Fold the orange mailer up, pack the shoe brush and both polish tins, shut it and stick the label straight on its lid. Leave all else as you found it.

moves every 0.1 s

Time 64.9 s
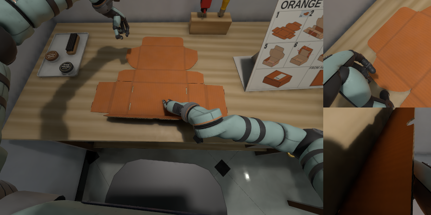C566 R511622306516578561404498528063t511488602i514591603m505536563e597596261 L460595366513587452478455413025t515487590i513435591m505463563e412545303 E505552

Rt523514501i506491503
hold
Rt523515502
Rt522515502i506490503 L497508510502499501500
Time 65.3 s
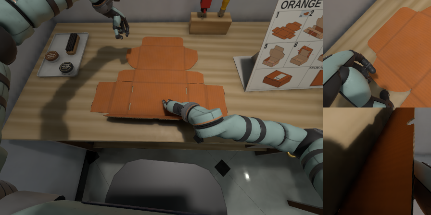C566 R511622306515578561404498527063t511488602i514591603m505536563e598596261 L460595366513587452478456413025t515487590i513435591m505463563e412545303 E505552

Ri505489503 L493519524506498502500
Rt519515503 L492527530508497503500e521512507
R501509500i505488504 L493532528510497504500
Rt517516504i505487504 L495537519509498504500
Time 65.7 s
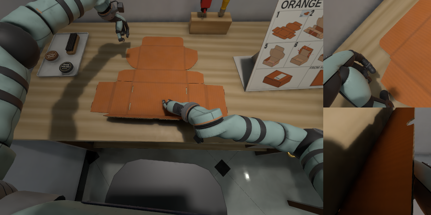C566 R511622306516578561404498527063t511488602i513591603m505536563e598596261 L457608378510592463483465408025t515487590i513435591m505463563e419550305 E505552

R500508501i505486504 L497541508507498503500
Rt517516503i505484504 L499536502
R501508501t515516503i504483504 L500527500
L501517498
